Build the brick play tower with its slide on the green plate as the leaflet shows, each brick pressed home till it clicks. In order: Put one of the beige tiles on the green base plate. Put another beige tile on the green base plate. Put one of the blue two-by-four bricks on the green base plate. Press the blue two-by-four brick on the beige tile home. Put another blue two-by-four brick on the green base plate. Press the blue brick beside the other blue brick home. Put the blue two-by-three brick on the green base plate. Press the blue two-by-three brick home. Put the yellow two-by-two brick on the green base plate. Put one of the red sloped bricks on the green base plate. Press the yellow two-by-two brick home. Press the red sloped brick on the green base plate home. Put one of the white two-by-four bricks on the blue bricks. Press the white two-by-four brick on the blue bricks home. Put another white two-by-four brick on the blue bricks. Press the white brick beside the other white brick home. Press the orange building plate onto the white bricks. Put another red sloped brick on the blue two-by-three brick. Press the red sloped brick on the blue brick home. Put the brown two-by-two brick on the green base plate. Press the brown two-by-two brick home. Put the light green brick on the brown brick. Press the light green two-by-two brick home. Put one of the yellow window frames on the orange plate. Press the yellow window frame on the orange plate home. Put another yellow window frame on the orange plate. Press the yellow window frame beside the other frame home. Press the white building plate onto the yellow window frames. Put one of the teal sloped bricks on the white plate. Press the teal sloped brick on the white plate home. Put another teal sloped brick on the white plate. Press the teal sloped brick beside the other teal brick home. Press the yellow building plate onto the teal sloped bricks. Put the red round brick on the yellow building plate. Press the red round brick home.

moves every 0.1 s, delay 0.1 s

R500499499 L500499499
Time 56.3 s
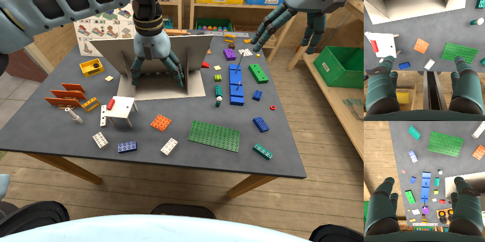C556 R563553347500600500400500506112t519434631i519566631m481566631r481434631e595512279 L481574338500600500600500494112t519566631i519434631m481434631r481566631e415530301 E504556

R499497499 L499498499
R499492499e499494502 L499493499e501494501
R499485498e499486501 L499485499e501486501
R500477498e499478501 L500476499e501478500
R500470498e497474501 L500470498e502473500
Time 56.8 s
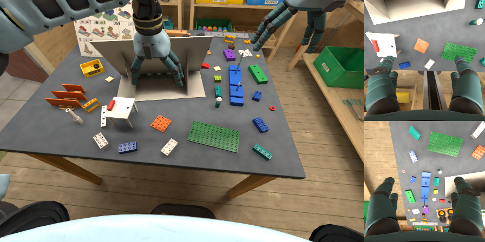C556 R563553347500600500400500506112t519434631i519566631m481566631r481434631e595511278 L481574338500600500600500494112t519566631i519434631m481434631r481566631e415529301 E504556

R500468499e497473502 L500468498e502472500
R499469499e497473502 L499469499e501472500
R499472499e498474502 L499472499e501474501
R500473499e499474502 L499473499e501474501
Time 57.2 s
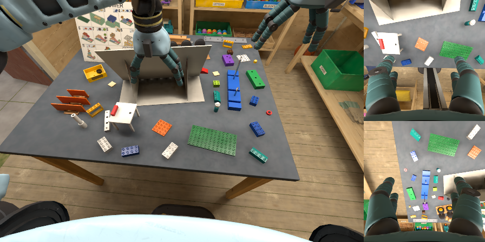C556 R563551347500600500400500506112t519434631i519566631m481566631r481434631e594510279 L481572338500600500600500494112t519566631i519434631m481434631r481566631e415528301 E504556

R500472499e499473502 L500472499e501474501
R500471498e499472501 L500471499e501472501
R500472498e499472501 L500472499e501472501
R499472498e499473501 L500472499e501472500
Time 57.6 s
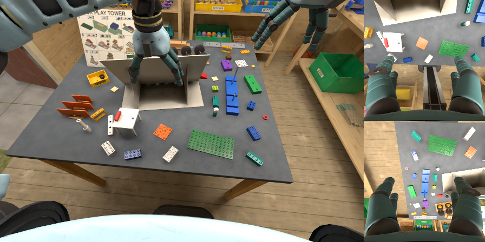C556 R563551347500600500400500506112t519434631i519566631m481566631r481434631e594510278 L481572338500600500600500494112t519566631i519434631m481434631r481566631e415528301 E504556

R499473499e499474502 L499473499e501474501
R499475499e499474502 L499475499e500474501
R500480499e500476502 L499480499e500477501
R500487498 L500488498
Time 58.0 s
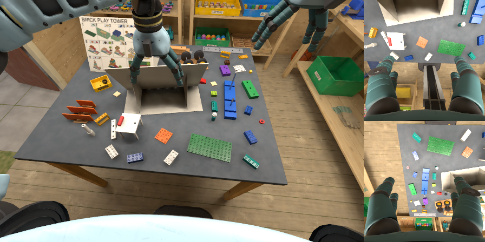C556 R563552347500600500400500506112t519434631i519566631m481566631r481434631e595511278 L481573338500600500600500494112t519566631i519434631m481434631r481566631e415528301 E504556

R500494498
hold
hold
R502506490 L488501494
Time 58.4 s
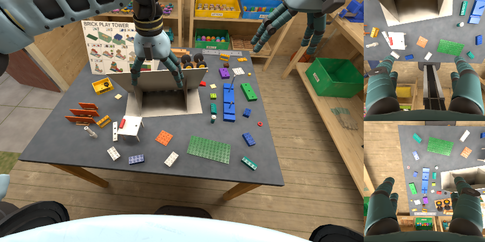C556 R563553347500600500400500506112t519434631i519566631m481566631r481434631e595512278 L481574338500600500600500494112t519566631i519434631m481434631r481566631e415530301 E504556

R505513479500499500500 L475503488500499500500
R510522467500497500500 L461506481500496500500
R512527458500495500500 L452507476500493500500
R514533452500494500500 L445509472500490500500
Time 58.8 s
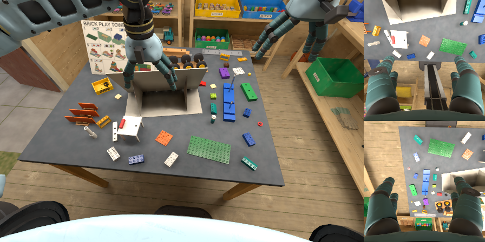C556 R565558340500600500400500504112t519434631i519566631m481566631r481434631e604514272 L473576334500600500600500497112t519566631i519434631m481434631r481566631e404532295 E504556

R515536449500493500500 L440510471500489500500
R516538447499492500500 L437511470499488500500
R517538447499492500500 L437512470499488501500
R516536450499493500500 L441511472499489501500
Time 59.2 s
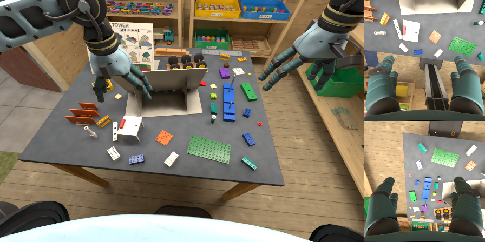C556 R571570324500600501400500496112t519434631i519566631m481566631r481434631e617523260 L453579325501600501600499509112t519566631i519434631m481434631r481566631e387537281 E504556

R514532456499494500500 L448510474499490501500
R511526463499495500500 L457508479499493501500
R509521471 L466506483499495501500
R506513481 L478504490
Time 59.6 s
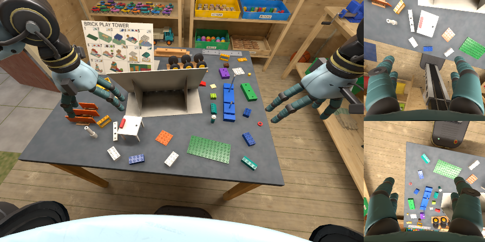C556 R575581310500600501401500489112t519434631i519566631m481566631r481434631e624534250 L436583317501600501598499520112t519566631i519434631m481434631r481566631e378543267 E504556

hold
L496500498
hold
hold
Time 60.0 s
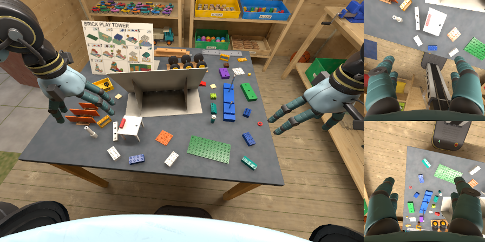C556 R577584307500600500401500488112t519434631i519566631m481566631r481434631e625536248 L432583315500600500598500521112t519566631i519434631m481434631r481566631e377544264 E504556

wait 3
R500499498 L500499498
hold
hold
L500499498
hold
hold
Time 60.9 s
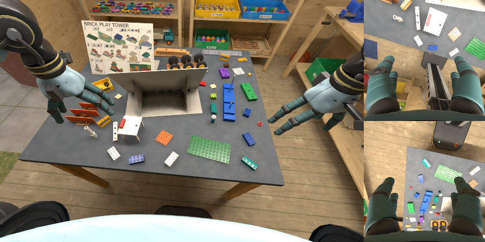C556 R577583306500600500401500488112t519434631i519566631m481566631r481434631e625536248 L432583315500600500598500521112t519566631i519434631m481434631r481566631e377544264 E504556

hold
B502500500
B509501500
B518502499
B527503498
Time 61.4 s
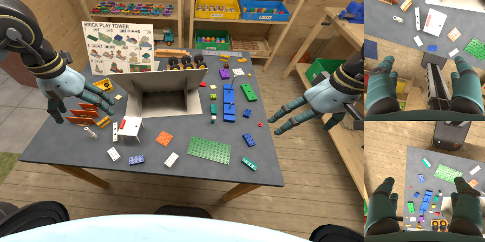C556 R577583307500600500401500488112t519434631i519566631m481566631r481434631e625536250 L432583315500600500598500521112t519566631i519434631m481434631r481566631e377544266 E504556

B536504498
B543505498
B549506498
B553506498
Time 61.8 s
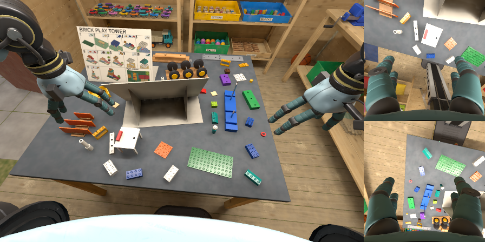C556 R577583307500600500401500488112t519434631i519566631m481566631r481434631e625536248 L432583315500600500598500521112t519566631i519434631m481434631r481566631e377544265 E504556

B556506498
B557506497
B557506497
B555506497
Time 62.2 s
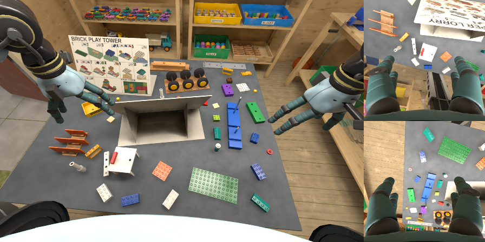C556 R577583306500600500401500488112t519434631i519566631m481566631r481434631e625536247 L432583315500600500598500521112t519566631i519434631m481434631r481566631e377544264 E504556

B551506498
R500499497 B545505498
B539504498
B531503498
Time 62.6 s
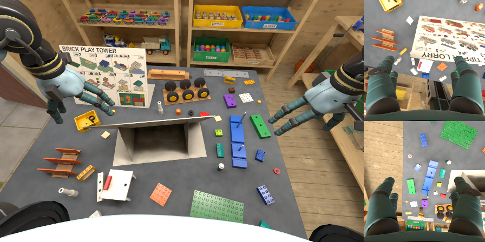C556 R577583306500600500401500488112t519434631i519566631m481566631r481434631e625536246 L432583314500600500598500521112t519566631i519434631m481434631r481566631e377544263 E504556

B522503499
B512502500
hold
hold
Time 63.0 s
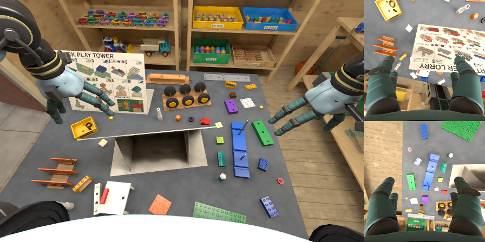C556 R577583305500600500401500488112t519434631i519566631m481566631r481434631e625536246 L432583314500600500598500521112t519566631i519434631m481434631r481566631e377544262 E504556

hold
hold
hold
hold
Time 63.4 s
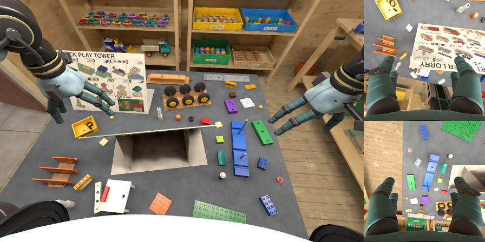C556 R577583306500600500401500488112t519434631i519566631m481566631r481434631e625536248 L432583315500600500598500521112t519566631i519434631m481434631r481566631e377544265 E504556

hold
hold
hold
hold
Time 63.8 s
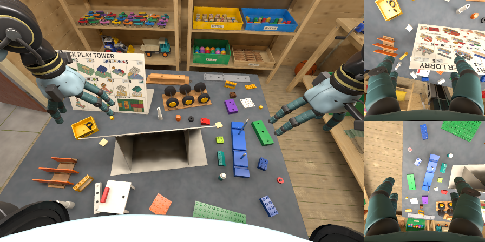C556 R577583306500600500401500488112t519434631i519566631m481566631r481434631e625536248 L432583315500600500598500521112t519566631i519434631m481434631r481566631e377544264 E504556

hold
hold
hold
hold
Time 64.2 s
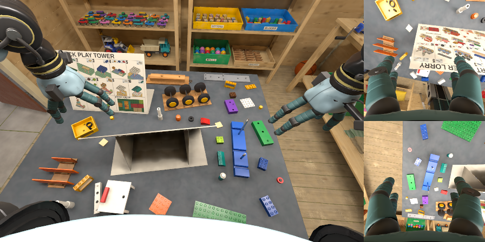C556 R577583306500600500401500488112t519434631i519566631m481566631r481434631e625536247 L432583315500600500598500521112t519566631i519434631m481434631r481566631e377544264 E504556

hold
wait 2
L501490508500501500500t500497500i500504500m500504500r500496500
L502482518500502500500t500488500i500512500m500512500r500488500
L504481535500505500500t500488500i500512500m500512500r500488500
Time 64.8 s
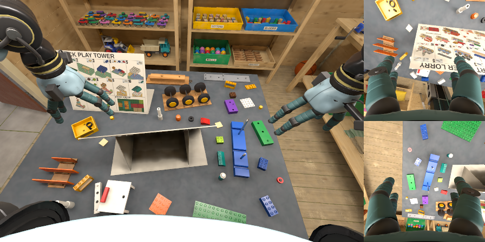C556 R577583306500600500401500488112t519434631i519566631m481566631r481434631e625536248 L432582316500600500598500521112t519564631i519436631m481436631r481564631e378543266 E504556

L506487550499508500500t500489500i500511500m500511500r500489500
L507493564499511501500t500489500i500511500m500511500r500489500
L508497572499512501500t500489496i500511498m500511498r500489498
L508499575500513501500t500489491i500511493m500511493r500489493e541489548
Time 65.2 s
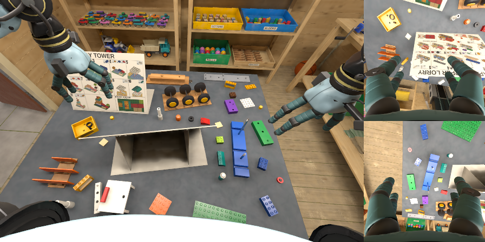C556 R577583306500600500401500488112t519434631i519566631m481566631r481434631e625536248 L434577334500600498599501511082t519548631i519450631m481450631r481550631e386539281 E504556

L508501576501513500500t500485484i500512487m500512487r500488487
L506503576501513501500t500485484i500516483m500516483r500484483
L501507570501513501500t500489488i500514485m500514485r500486485
L487521546501513501500t500498499i500507497m500507497r500493497
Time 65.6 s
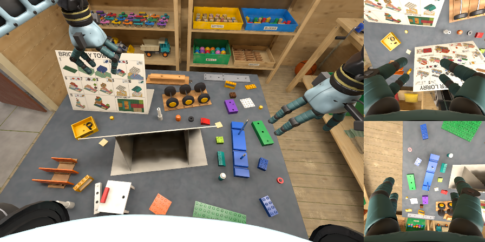C556 R577583306500600500401500488112t519434631i519566631m481566631r481434631e625536247 L436578359499600496600501496047t519530615i519467618m481467618r481533618e403537297 E504556

L472535516501514501500t500498498i500503496m500503496r500497496
L461545486501514501500t500495498i500506498m500506498r500494498
L455547467501513501500t500488493i500516491m500516491r500484491
L455547457500513501500t500499499i500503498m500503498r500497498
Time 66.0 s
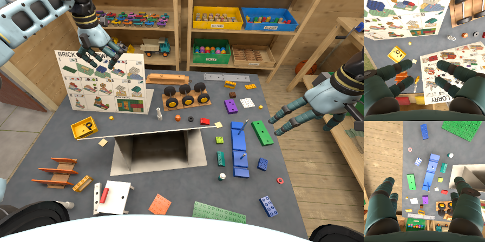C556 R577584306500600500401500488112t519434631i519566631m481566631r481434631e625536246 L427589364498600496598502480034t519525611i519474613m481474613r481526613e397542293 E504556

L456547454499513501500t500504501i500496500m500496500r500504500
L458546454499513501500
L458546454499513501500r500505501
L458546454499513501500
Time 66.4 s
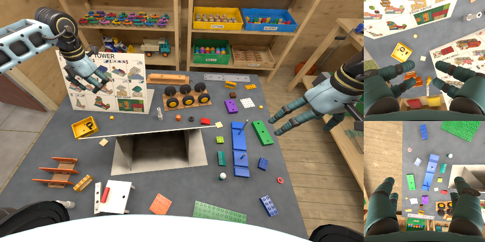C556 R577583306500600500401500488112t519434631i519566631m481566631r481434631e625536247 L412605350496600496594503466035t519526611i519475611m481475611r481525611e384548279 E504556

L458547454498513501500i500499500m500499500
L461549455498513501500
L467554458498513501500
L480561466499513501500
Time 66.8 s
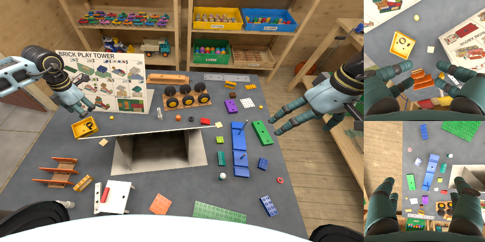C556 R577583306500600500401500488112t519434631i519566631m481566631r481434631e625536247 L399622335494600496587503452037t519527611i519473612m481473612r481526611e377552265 E504556

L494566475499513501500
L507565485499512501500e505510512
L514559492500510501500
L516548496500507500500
